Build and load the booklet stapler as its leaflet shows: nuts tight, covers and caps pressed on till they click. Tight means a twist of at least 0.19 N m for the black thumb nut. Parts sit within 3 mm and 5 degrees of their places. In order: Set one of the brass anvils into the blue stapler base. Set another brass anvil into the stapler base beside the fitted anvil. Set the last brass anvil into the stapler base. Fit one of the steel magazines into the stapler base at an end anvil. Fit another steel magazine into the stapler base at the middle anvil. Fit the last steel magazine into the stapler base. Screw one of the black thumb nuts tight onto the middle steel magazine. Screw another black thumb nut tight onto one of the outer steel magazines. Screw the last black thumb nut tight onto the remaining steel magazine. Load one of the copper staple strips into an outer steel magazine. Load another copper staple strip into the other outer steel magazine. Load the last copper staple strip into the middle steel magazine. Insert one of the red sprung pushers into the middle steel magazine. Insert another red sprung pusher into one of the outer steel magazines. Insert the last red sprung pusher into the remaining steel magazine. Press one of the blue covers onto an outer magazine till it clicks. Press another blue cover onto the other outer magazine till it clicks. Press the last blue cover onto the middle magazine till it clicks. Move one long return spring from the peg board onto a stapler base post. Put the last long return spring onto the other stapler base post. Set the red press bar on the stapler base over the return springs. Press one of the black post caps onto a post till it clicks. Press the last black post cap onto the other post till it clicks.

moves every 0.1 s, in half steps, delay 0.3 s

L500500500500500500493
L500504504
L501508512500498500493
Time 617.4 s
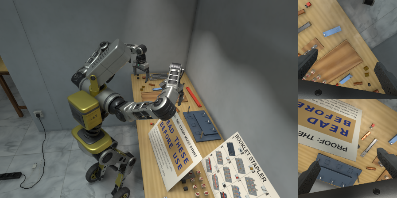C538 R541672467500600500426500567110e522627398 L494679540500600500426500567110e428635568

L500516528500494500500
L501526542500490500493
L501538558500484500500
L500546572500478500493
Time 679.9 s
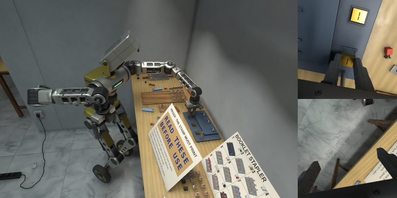C538 R455672405500600500553500585110e383627413 L591739507501600500402501482025e548668563

L500508502
L498518502
L498520502
L500516500
L502512500
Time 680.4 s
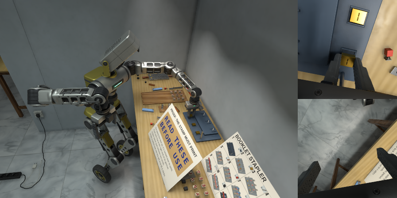C538 R455672405500600500553500585110e383627413 L591740507501600500402501482025e548669562

L500510500
L500506500
hold
hold
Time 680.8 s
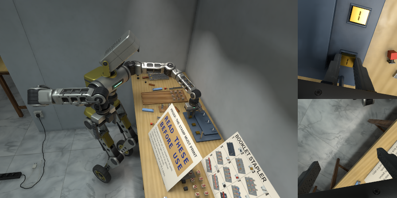C538 R455672405500600500553500585110e383627413 L591744507500600500402500482025e548670562

L500504502
hold
hold
L500504500
L500504498
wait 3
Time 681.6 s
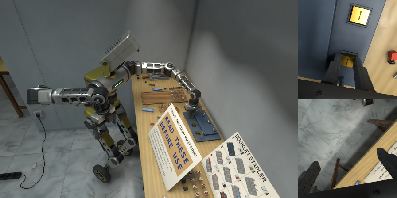C538 R454672405500600500553500585110e383627413 L591744507500600500402500482025e548671562

L498504500
L496504502
hold
hold
L500504502
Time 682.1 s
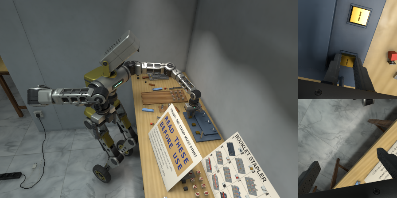C538 R455672405500600500553500585110e383627413 L591744507501600500402501482025e548671562

L502504502
hold
hold
L502504502
hold
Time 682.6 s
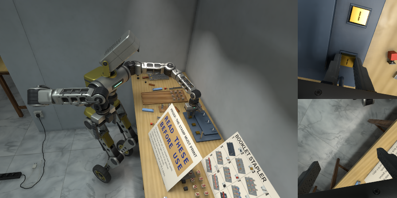C538 R454672405500600500553500585110e383627413 L591744507500600500402500482025e548671562

hold
hold
L502504504
hold
hold
L498504504
L496504504
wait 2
L498504500
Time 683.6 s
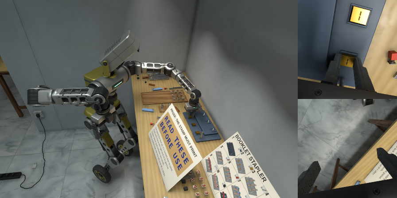C538 R455672405500600500553500585110e383627413 L591744507501600500402501482025e548671562

L498504496
hold
hold
hold
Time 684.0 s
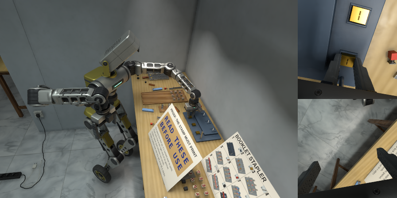C538 R455672405500600500553500585110e383627413 L591744507501600500402501482025e548671562

L500504498
L504504500
hold
hold
L500502496
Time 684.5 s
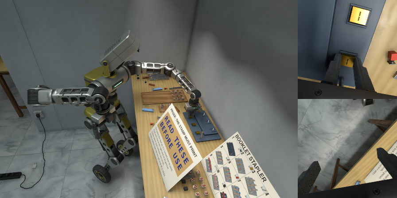C538 R454672405500600500553500585110e383627413 L591744507500600500402500482025e548671562

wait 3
L496502498
L494502500
hold
L494504500
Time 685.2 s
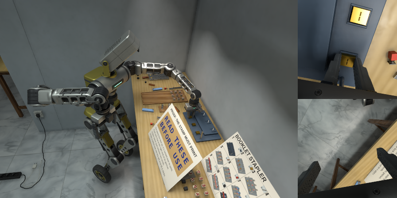C538 R455672405500600500553500585110e383627413 L591744507500600501402501482025e548671561

hold
hold
L498504504
L500504508
hold
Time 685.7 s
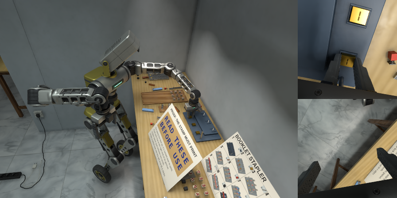C538 R455672405500600500553500585110e383627413 L591744507501600500402501482025e548671562

hold
L502504504
L506504500
hold
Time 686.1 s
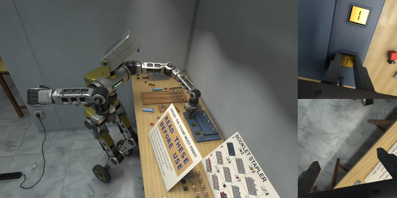C538 R454672405500600500553500585110e383627413 L591744507501600499402501483025e548671563

hold
L502494502
L500484502
L498484500
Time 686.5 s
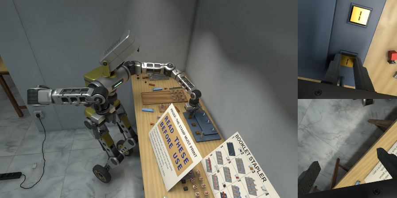C538 R454672405500600500553500585110e383627413 L591744507500600500402500482025e548671562

hold
hold
hold
L500504500
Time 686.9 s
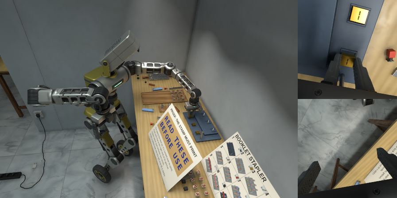C538 R455672405500600500553500585110e383627413 L591742507501600500402501482025e548670563

L500508500
L500510500
L500510500
Le500498498
hold
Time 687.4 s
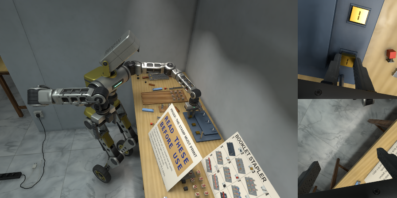C538 R455672405500600500553500585110e383627413 L591743507501600500402501482025e548670562

hold
L500500500500502500510
hold
hold
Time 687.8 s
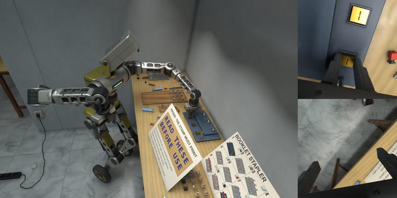C538 R455672405500600500553500585110e383627413 L591744507501600500402501482025e548670562

hold
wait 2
L500492500
L500480500
L500462502
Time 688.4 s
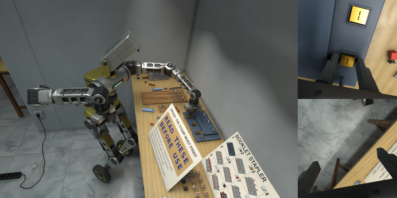C538 R455672405500600500553500585110e383627413 L591744507501600500401501483035e548670562

L500450504500502500508
L498450508500506500500
L495454518500510500500
L493458530500514502500e495474532
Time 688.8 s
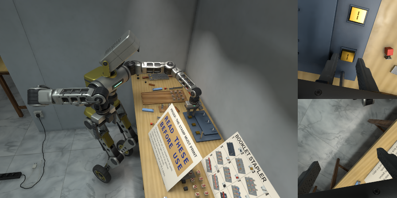C538 R455672405500600500553500585110e383627413 L591738508501600500401501484035e548669563

L493462540500516502500
L489468548500518500500
L486474558500522500500
L484480568502526500500
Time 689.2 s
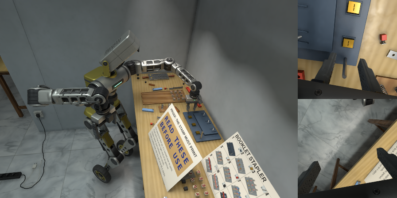C538 R455672405500600500553500585110e383627413 L590728513500600500400500492043e547663568

L484484576502530500500
L482490583500536502500
L479494591500540502500
L479498603500548500500
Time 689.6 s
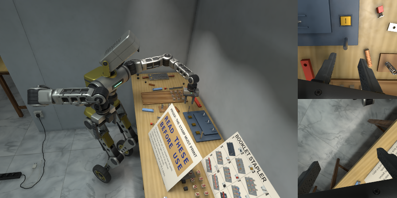C538 R455672405500600500553500585110e383627413 L587723526501600500401501510043e544661582

L477500611500554500500
L475500615502556502500
L473500617502558502500
L473500615500556500500
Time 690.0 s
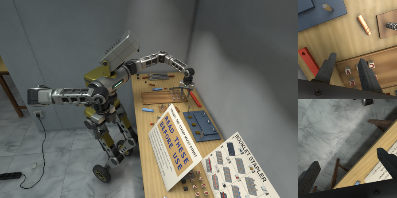C538 R455672405500600500553500585110e383627413 L582722548501600500410501543043e536663600

L475502615500554500500
L477504611502550500500
L477508603502546502500
L479512589502538502500e449520527
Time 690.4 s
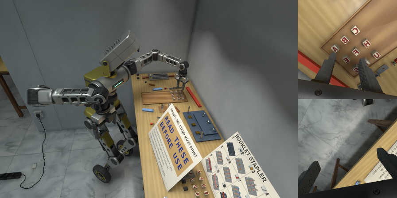C538 R455672405500600500553500585110e383627413 L576722573501600499436501577043e521668617

L484516578500530500500e457522521
L486522564500524500500
L488528556502518500500
L491532542502514500500
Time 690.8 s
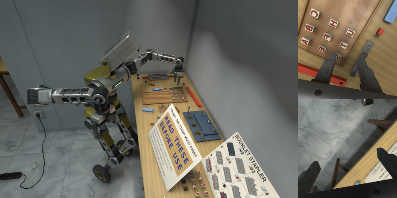C538 R455672405500600500553500585110e383627413 L571724595500600500463500593043e508672626

L493534530500512500500
L497530518500508500500
L498524508
hold
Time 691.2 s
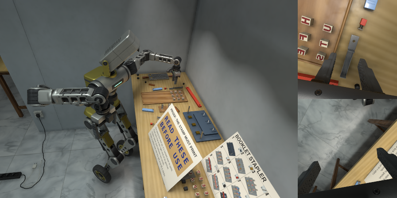C538 R455672405500600500553500585110e383627412 L569730606500600500476500597043e501675629

L500502500
L500500500
hold
L502502500500500500493
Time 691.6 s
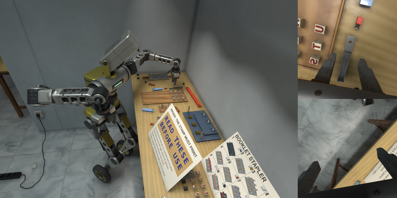C538 R455672405500600500553500585110e383627412 L569734608500600500479500598043e500675629

L508506502
L516514504500500500494
L526530509
L532544509
L522550507
L508546504
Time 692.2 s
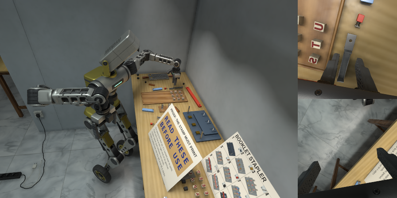C538 R455672405500600500553500585110e383627412 L570736608500600500478500598032e501675629

L502536502
L502524500
L500512498
hold
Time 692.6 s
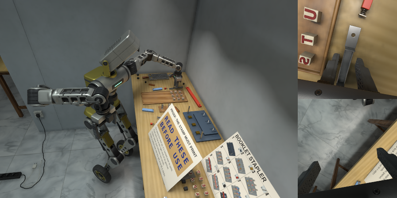C538 R455672405500600500553500585110e383627412 L575746610500600500479500598032e507673626

hold
hold
L500500500500500500493
hold
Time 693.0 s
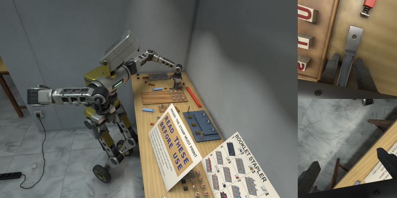C538 R455672405500600500553500585110e383627412 L575749610500600500479500598032e508673626

L500500500500500500493
hold
L500500500500500500493
hold
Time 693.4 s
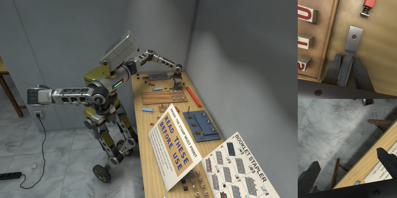C538 R455672405500600500553500585110e383627412 L575749610500600500479500598019e508673626

hold
L500500500500500500504
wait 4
L500490500
L500478500500502500500
L500460498500508500500
L500444496500514500500e486508506
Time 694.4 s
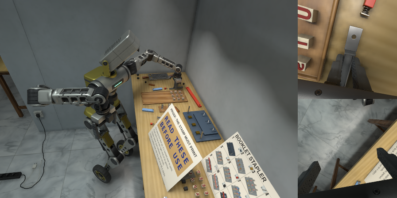C538 R455672405500600500553500585110e383627412 L575749610500600500479500598019e508673626

L502434492500524500500e492508504
L504430486500532500500
L507432480500536500500
L509436474500538500500
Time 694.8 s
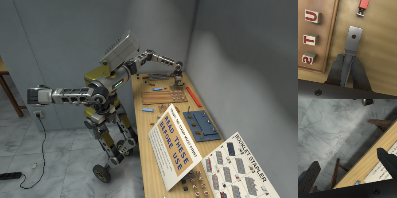C538 R455672405500600500553500585110e383627412 L575741609500600500484500599019e506674627

L511444468500538502500
L513454462500538502500
L515460456500542500500
L515462450500544500500
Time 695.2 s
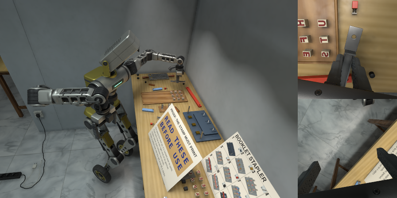C538 R455672405500600500553500585110e383627413 L576726605501600500511500599019e507673626

L518470444500546500500
L520478443500548500500
L520484439500552500500
L522486431500558498500
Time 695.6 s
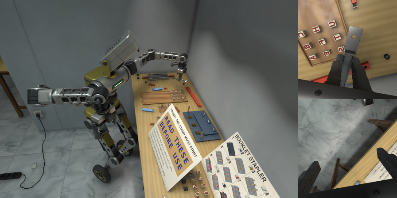C538 R455672405500600500553500585110e383627413 L580717596500600500542500591019e513670623

L524492423500564498500
L526496419500570500500e543476455
L528498417500572500500e546474449
L528498417498574500500
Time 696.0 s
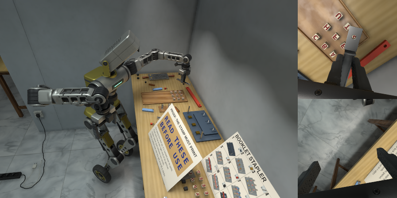C538 R455672405500600500553500585110e383627413 L584713582500600500575500567019e521667616

L526500417500574500500
L526500417500574498500
L527500415500574498500
L527500415500572500500
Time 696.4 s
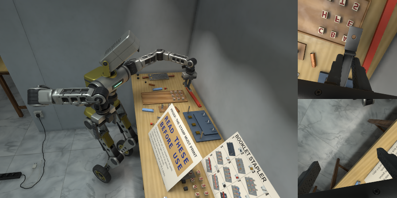C538 R455672405500600500553500585110e383627413 L590712564500600500598500517019e532662605

L526502417500570500500e532488425
L526504419498566500500
L526506423498560498500
L524512429500556498500
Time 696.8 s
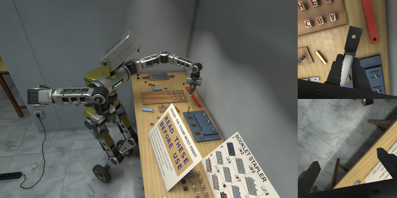C538 R455672405500600500553500585110e383627413 L596712545500600500593500462019e541660590

L522518433500552498500
L520524439500546500500
L518530446500540500500
L515536454500534498500
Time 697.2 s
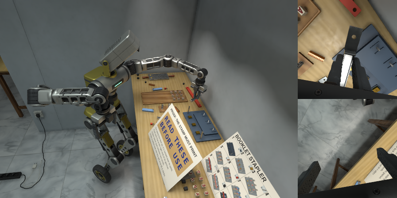C538 R455672405500600500553500585110e383627412 L602714528500600500565500424019e546660573

L513542462500530498500
L511544470500528500500
L507548480500524500500
L504546488500520498500
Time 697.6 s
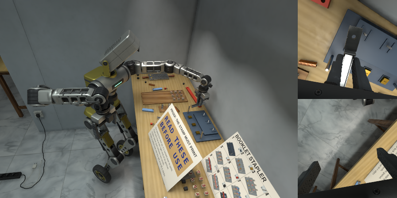C538 R455672405500600500553500585110e383627412 L606721515500600500538500408019e547664558

L502536494500512498500
L500524498498506500500
L500512500
L500502500500500500500
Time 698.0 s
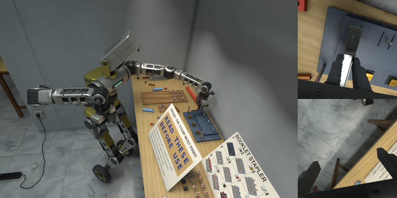C538 R455672405500600500553500585110e383627412 L607732510500600500520500402019e547670550

L500498498
hold
hold
L500500500
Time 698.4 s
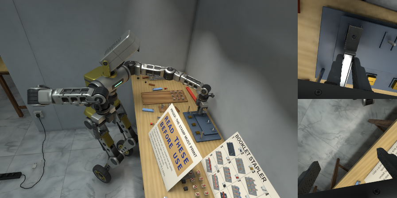C538 R455672405500600500553500585110e383627412 L607735510500600500517500402019e547672549

L500502500
L500506500
L500508500
L500510500
L500510498
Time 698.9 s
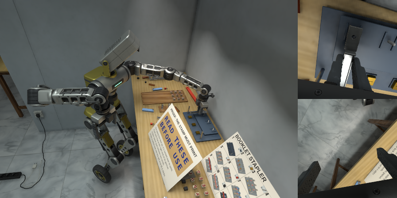C538 R455672405500600500553500585110e383627412 L607735510500600500517500402019e547672549

L500506498
hold
L500500500
hold
